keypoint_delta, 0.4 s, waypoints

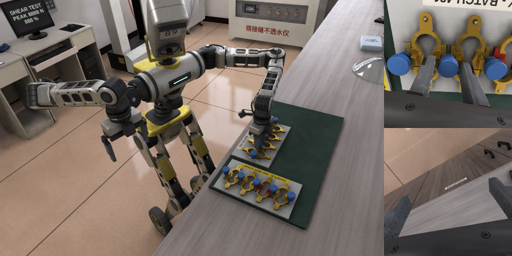R -244 584 642, 0 100 0, 75 0 67, 110. L 223 823 883, 1 100 0, 67 -1 74, 35. Base. Camera 881, -5 63 78, 100 8 0

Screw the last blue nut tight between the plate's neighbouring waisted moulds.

R500500500501500500501499500 L500499500498500502502500498 B500500500
